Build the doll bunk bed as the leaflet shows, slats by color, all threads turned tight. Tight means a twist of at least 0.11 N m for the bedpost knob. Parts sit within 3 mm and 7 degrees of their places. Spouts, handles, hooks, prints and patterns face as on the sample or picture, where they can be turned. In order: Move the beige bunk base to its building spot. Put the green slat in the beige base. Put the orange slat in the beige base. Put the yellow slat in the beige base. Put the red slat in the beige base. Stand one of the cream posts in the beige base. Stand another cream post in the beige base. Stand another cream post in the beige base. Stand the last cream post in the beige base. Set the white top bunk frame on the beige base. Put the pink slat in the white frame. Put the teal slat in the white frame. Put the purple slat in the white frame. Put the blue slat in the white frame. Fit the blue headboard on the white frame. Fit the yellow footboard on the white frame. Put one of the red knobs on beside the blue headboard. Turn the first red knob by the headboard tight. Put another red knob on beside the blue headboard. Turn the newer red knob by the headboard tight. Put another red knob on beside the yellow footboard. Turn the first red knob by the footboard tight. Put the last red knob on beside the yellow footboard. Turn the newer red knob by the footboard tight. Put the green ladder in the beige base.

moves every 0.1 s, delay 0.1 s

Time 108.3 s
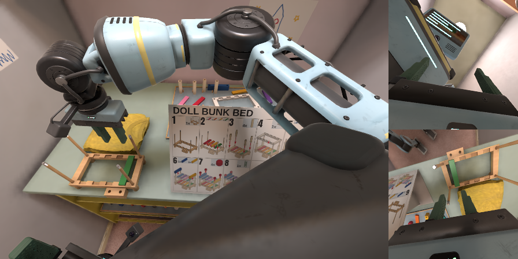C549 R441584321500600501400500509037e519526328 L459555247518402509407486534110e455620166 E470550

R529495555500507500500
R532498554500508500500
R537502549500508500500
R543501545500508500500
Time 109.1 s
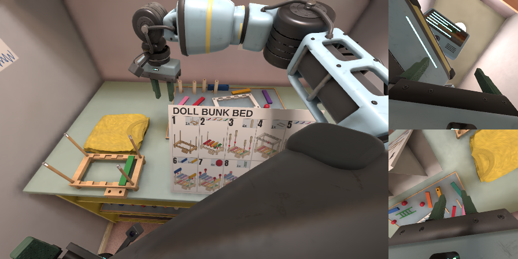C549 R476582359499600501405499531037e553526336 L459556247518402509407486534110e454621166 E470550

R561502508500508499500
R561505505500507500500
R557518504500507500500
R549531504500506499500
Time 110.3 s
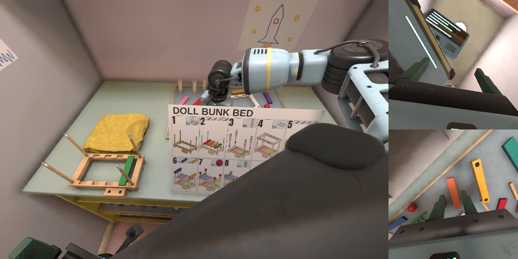C549 R516622364500600501411500546037e582543333 L459555247518402509407486534110e455620166 E470550

R500500500
hold
hold
R502506504
R505513508
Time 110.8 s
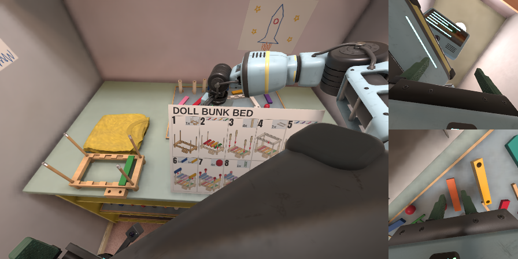C549 R516622364500600501411500546037e582543333 L459555247518402509407486534110e455620166 E470550

R506518508
R504518507
R502516504
R501513502
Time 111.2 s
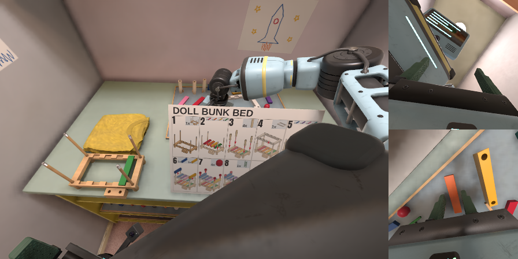C549 R518629367500600501411500546037e581547333 L459555247518402509407486534110e455620166 E470550

R500508501
R500503500
hold
R501501500500500500463
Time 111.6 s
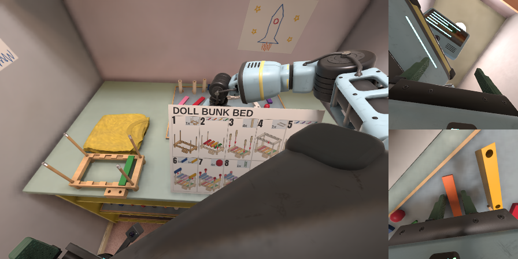C549 R518632367500600501411500546037e580548333 L459555247518402509407486534110e455620166 E470550

hold
R500500500
hold
hold
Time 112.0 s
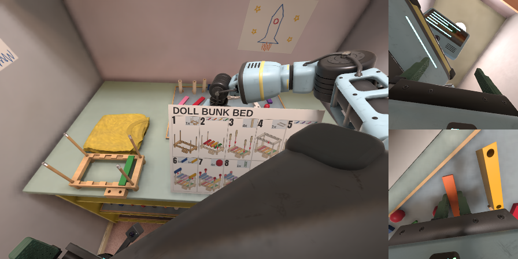C549 R518632367500600501411500546021e580548333 L459555247518402509407486534110e455620166 E470550

hold
R498487501
R494474502e499486501
R479467504
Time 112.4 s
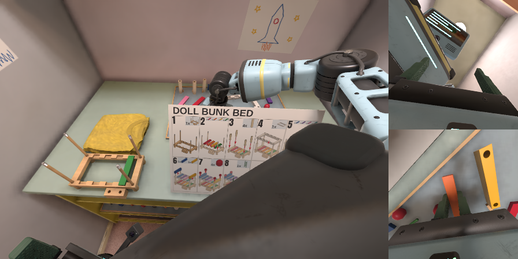C549 R517627368500600501411499546021e580545333 L459555247518402509407486534110e455620166 E470550

R462468507
R448474511
R441479513
R439483512
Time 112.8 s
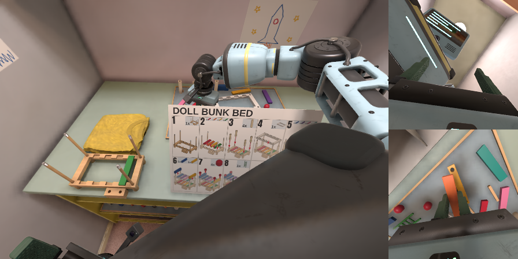C549 R497616372500600501411500546021e563542337 L459556247518402509407486534110e455620166 E470550

R441484511
R453488509
R467492507
R484496504
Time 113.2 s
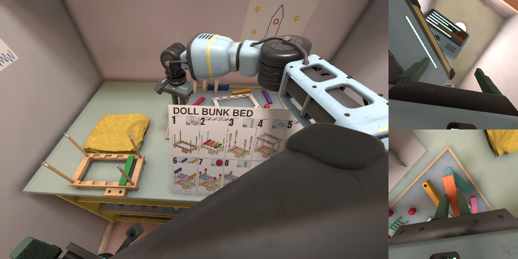C549 R477610376501600501411500546021e541542337 L459556247518402509407486534110e455620166 E470550

hold
hold
hold
B500500501
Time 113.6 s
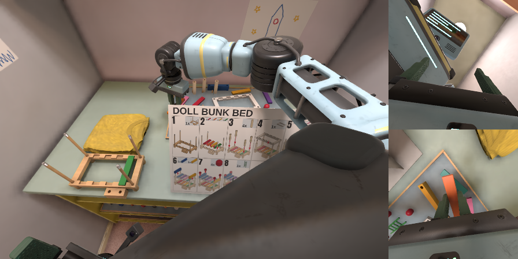C549 R475610376500600501411500546021e540542336 L459555247518402509407486534110e455620166 E470550

B500499507
B499496520
B498493535
B497491548
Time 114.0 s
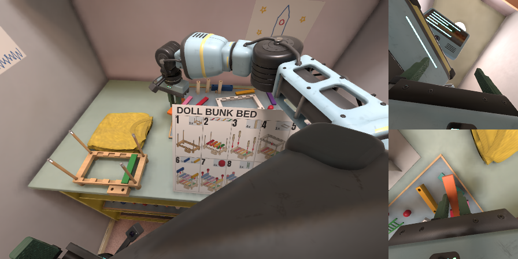C549 R475610376500600501411500546021e540542336 L459556247518402509407486534110e455620166 E470550

B497489558
B497487566
B496486571
B496485574
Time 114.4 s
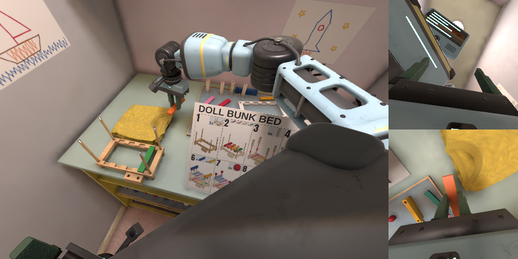C549 R475610376500600501411500546021e540542336 L459556247518402509407486534110e455620166 E470550

B496486574
B497487570
B497488563
B497489554
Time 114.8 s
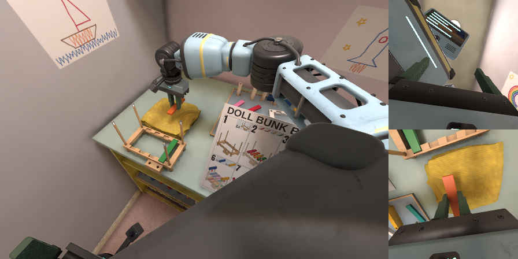C549 R475610376500600501411500546021e540542336 L459555247518402509407486534110e455620166 E470550

B498491543
B499494530
B499498515
hold
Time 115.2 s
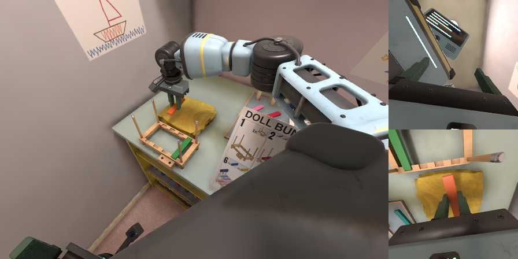C550 R475610376500600501411500546021e540542336 L459555247518402509407486534110e454620166 E470550

hold
hold
hold
hold
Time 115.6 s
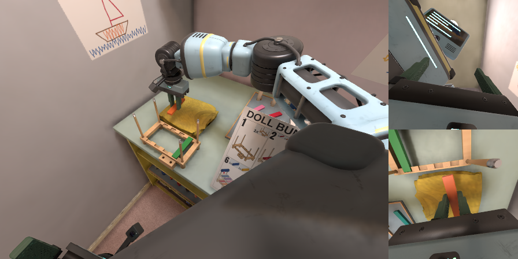C549 R475610376500600501411500546021e540542336 L459555247518402509407486534110e455620166 E470550

hold
R496498490500501500500
R492496479500502500500
R487494465500503500500
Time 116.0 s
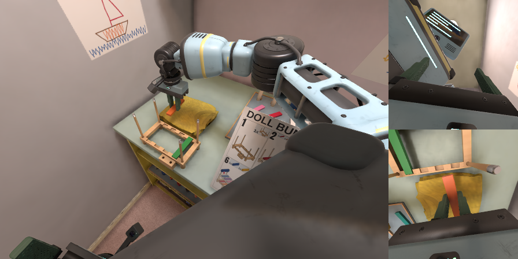C549 R473609372500600501412499548021e541541336 L459555247518402509407486534110e455620166 E470550

R483494455500505500500
R481501451500505500500
R482510454499505500500
R488523465
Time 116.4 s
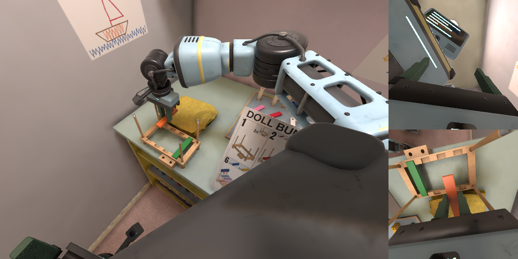C549 R466610353500600501416499554021e540540336 L459556247518402509407486534110e455620166 E470550

R492531479499502500500
R497531491
R499524497
R500513499
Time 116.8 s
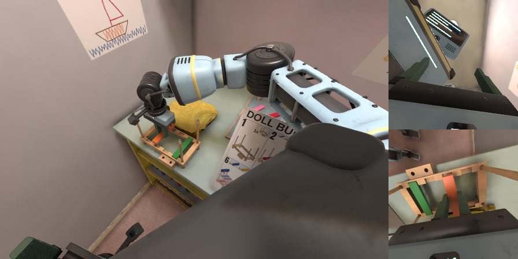C549 R464622347500600500417500555021e537546336 L459555247518402509407486534110e455620166 E470550

R500504500
hold
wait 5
R500501500
R502503499
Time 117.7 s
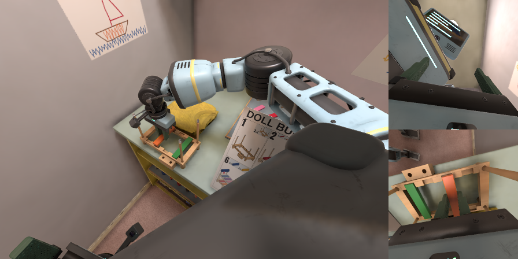C549 R464623347500600501417500555021e537547336 L459555247518402509407486534110e455620166 E470550

R502504498
R501504499
R500504500
R500505500
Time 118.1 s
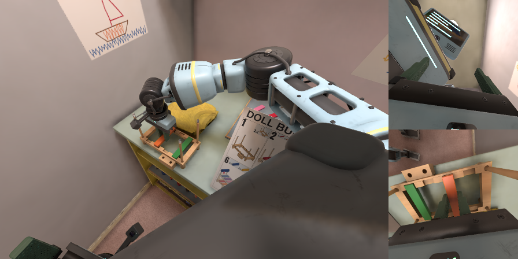C549 R464624346500600501417500555021e537548336 L459555247518402509407486534110e455620166 E470550

R500505500
R501505500
hold
R500502500
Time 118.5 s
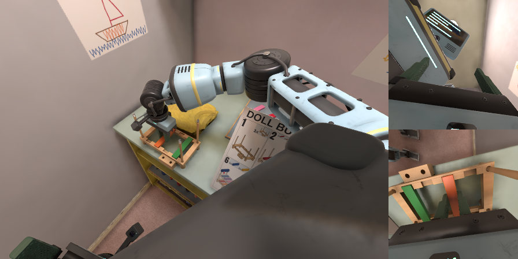C549 R464626346500600501417499555021e537549335 L459555247518402509407486534110e455620166 E470550

R500500500
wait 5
R500500500501500500510
R500500500501500501509
hold
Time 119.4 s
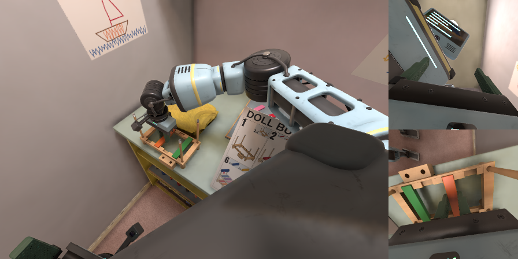C549 R464626346500600501417499555031e537549336 L459555247518402509407486534110e455620166 E470550

hold
hold
hold
R501487500
R504473501500501500500
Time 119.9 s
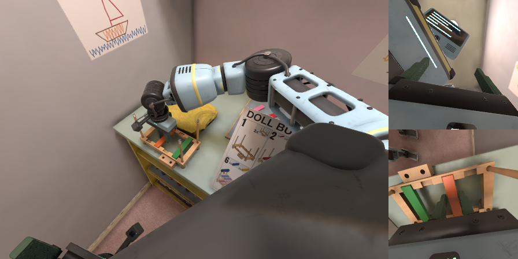C549 R465626346499600501417499555030e538548336 L459555247518402509407486534110e455620166 E470550

R514463505500503500500
R527463509500505500507
R543473513500509500500
R556487516500512500500
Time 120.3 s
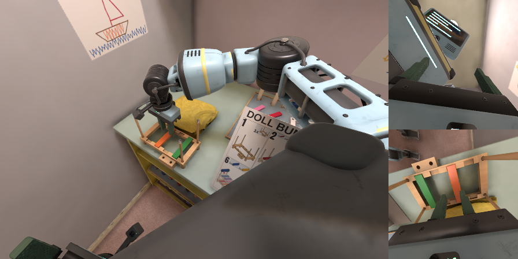C549 R473611349499600502420498560037e551540338 L459556247518402509407486534110e455620166 E470550

R562497519499513500500
R562500519499512500500e556496493
R562502518500512499500e552497490
R562501518500513499500e549499487
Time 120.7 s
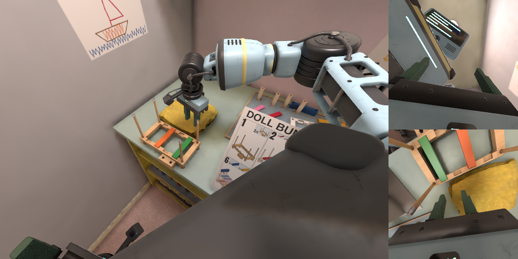C549 R499609357499600501433498574037e575539335 L459555247518402509407486534110e454620166 E470550

R562501518500513500500e547501484
R563501517500513500500e545501481
R563502516499512499500
R563502515500512499500
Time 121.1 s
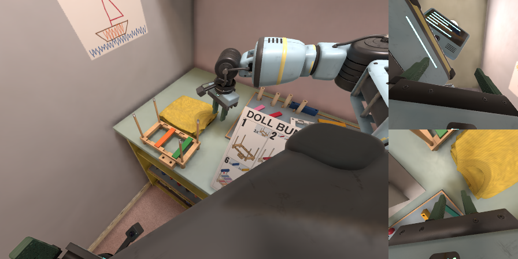C549 R526610364499600501448498586037e595539327 L459556248518402509407486534110e454620166 E470550

R563502513500513500500
R564501512500513500500
R564501510500513500500
R564501509500513499500
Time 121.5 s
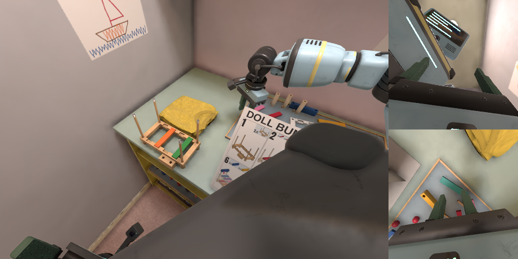C549 R554611370499600501465499594037e611541316 L459556248518402509407486534110e454620166 E470550

R564501508500513499500
R565501507500512500500
R565501505500513500500
R564501504500513499500
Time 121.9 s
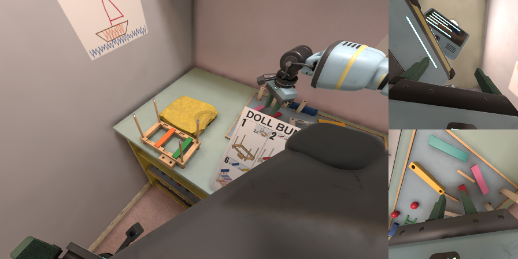C549 R582611373500600501484499599037e620542306 L459556248518402509407486534110e454620166 E470550

R564502503500512499500
R565502502500512500500
R565501502500513500500
R564501501500513499500
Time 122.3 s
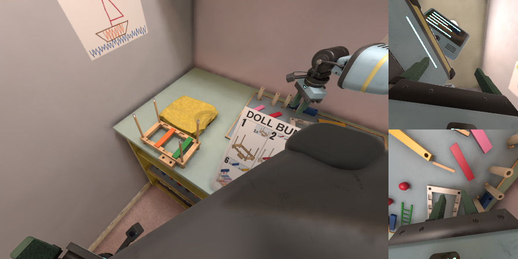C549 R610612374500600501503499600037e625542299 L459556248518402509407486534110e454620166 E470550

R565501501500513499500
R563503501500512500500
R555510502500511500500
R545518501500509499500
